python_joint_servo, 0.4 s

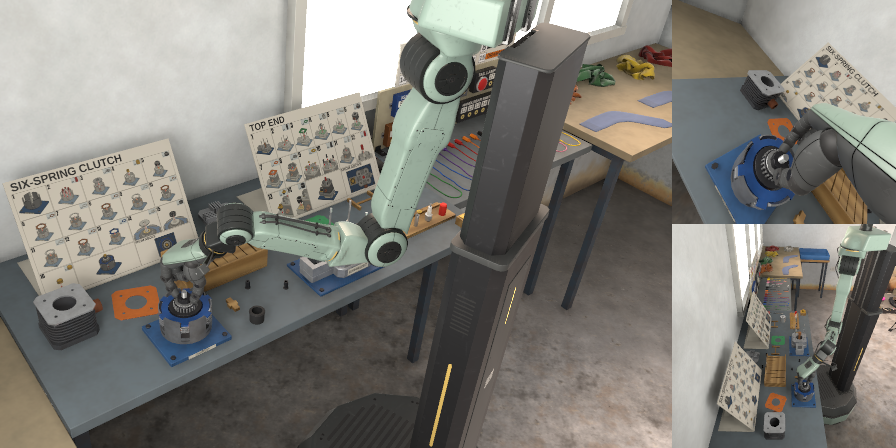R joints -53 4 108 -26 -86 42, 442 348 123, 0 0 -100, 99 10 0, 13, tips 15 34 148, 22 78 149, 8 54 76, -14 52 68. Torso joints 704. Base. Camera -424 1202 1178, 41 -71 -58, -84 -54 8
arm.servo_j([-0.920, 0.075, 1.892, -0.459, -1.498, 0.741])
arm.gripper.move(0.013)
arm.move_thumb(0.015, 0.034, 0.148)
arm.move_index(0.022, 0.078, 0.149)
arm.move_middle(0.008, 0.054, 0.076)
arm.move_ring(-0.014, 0.052, 0.068)
torso.move(0.704)
base.move(0.000, 0.000, 0.000)

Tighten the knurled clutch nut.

arm.servo_j([-0.921, 0.076, 1.889, -0.462, -1.502, 0.747])
arm.gripper.move(0.021)
arm.move_thumb(0.016, 0.030, 0.148)
arm.move_index(0.021, 0.085, 0.149)
